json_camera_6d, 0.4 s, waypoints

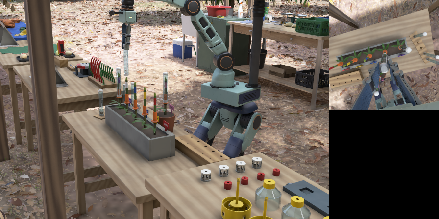R -205 -338 2200, -7 96 28, -46 -28 84, 25. Camera 1550, 1 -95 -31
{"arm": {"position": [-0.205, -0.338, 2.200], "rotation": [-0.883, 0.070, -0.464, -0.464, -0.279, 0.841], "gripper": 0.025}}

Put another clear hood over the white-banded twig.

{"arm": {"position": [-0.206, -0.261, 2.226], "rotation": [-0.883, 0.070, -0.464, -0.464, -0.279, 0.841], "gripper": 0.022}}
